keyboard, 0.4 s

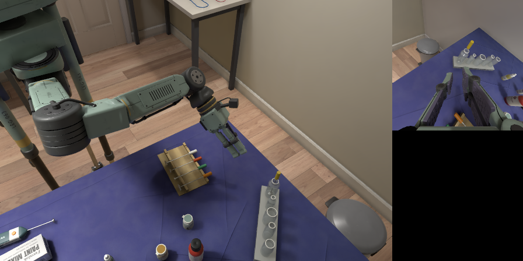R 130 662 528, 60 67 -45, -31 -32 -89, 20. Base. Camera 802, 0 74 67, 100 0 0

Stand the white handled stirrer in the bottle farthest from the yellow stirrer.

> a51 f13 w44 k1 q6 j16
